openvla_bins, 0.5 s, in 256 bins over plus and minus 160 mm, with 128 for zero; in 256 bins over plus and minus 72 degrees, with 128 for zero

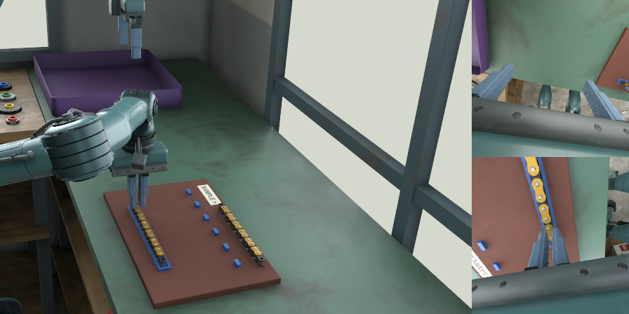R -201 90 1328, -7 90 44, -92 11 -37, 8. L -254 -266 1556, -7 90 44, 39 43 -82, 110. Base. Camera 727, 7 -90 -44

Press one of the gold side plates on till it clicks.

127 138 133 128 128 128 21 128 128 128 128 128 128 255 128 128 128
